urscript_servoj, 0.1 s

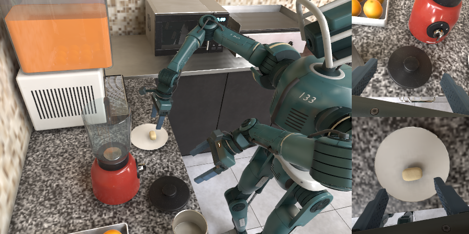R joints 111 49 -128 101 -89 57 -135, 508 -269 101, 22 2 -98, 7 -100 -1, 73. L joints 120 27 -125 132 -134 65 -68, 444 70 186, 70 -13 -70, -17 -98 1, 100. Torso joints 481. Camera 680 582 832, -23 -74 -63, -97 25 6
servoj([1.9436, 0.8627, -2.2427, 1.7641, -1.5539, 0.9912, -2.3547]) # right
rq_move(87) # right
servoj([2.0933, 0.4648, -2.1778, 2.3125, -2.3350, 1.1314, -1.1902]) # left
rq_move(24) # left
set_torso([0.481])

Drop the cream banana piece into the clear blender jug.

servoj([1.8919, 0.8655, -2.2089, 1.7423, -1.5797, 0.9909, -2.3593]) # right
rq_move(110) # right
servoj([2.0947, 0.4638, -2.1764, 2.3108, -2.3315, 1.1302, -1.1925]) # left
